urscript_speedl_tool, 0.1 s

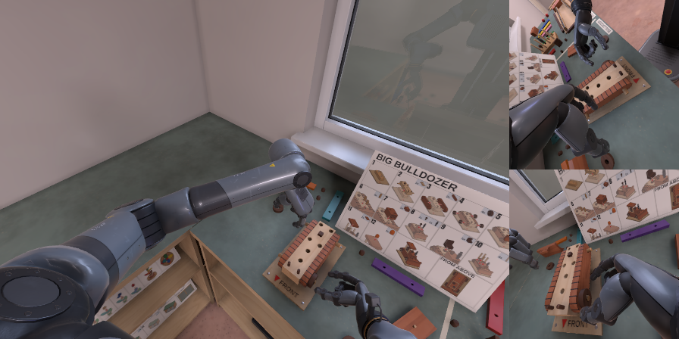R 192 644 261, -70 49 51, 71 37 60, 35, tips 17 11 123, 27 81 125, 6 44 75, -13 40 67. L 100 577 443, -24 91 33, -77 -38 51, 40, tips 17 -7 123, 27 -84 125, 6 -44 75, -13 -40 67. Base. Head 24 42. Camera 728, 0 67 74, 100 0 0

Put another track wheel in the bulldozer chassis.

speedl(in_tool([0.017, -0.008, -0.016, 0.00, 0.00, 0.00]), a=5) # right
rq_move(164) # right
set_thumb([0.000, 0.000, 0.000]) # right
set_index([0.000, 0.000, 0.000]) # right
set_middle([0.000, 0.000, 0.000]) # right
set_ring([0.000, 0.000, 0.000]) # right
speedl(in_tool([-0.099, 0.061, 0.132, 0.43, -0.30, -0.40]), a=5) # left
rq_move(159) # left
set_thumb([0.000, 0.000, 0.000]) # left
set_index([0.000, 0.000, 0.000]) # left
set_middle([0.000, 0.000, 0.000]) # left
set_ring([0.000, 0.000, 0.000]) # left
set_base([0.000, 0.000, 0.00])
set_head([0.00, 0.00])
